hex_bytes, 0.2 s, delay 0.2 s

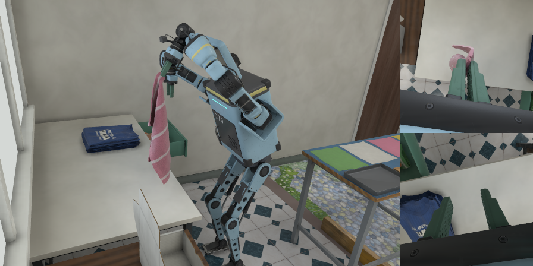R -143 564 1813, 0 100 -1, 43 -1 -90, 42. L -150 356 1456, -46 86 -21, -35 4 94, 5. Base. Camera 1769, 2 40 91, 100 -6 0

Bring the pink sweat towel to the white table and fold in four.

8008008008008008009EE800800800800800800EFE800800800
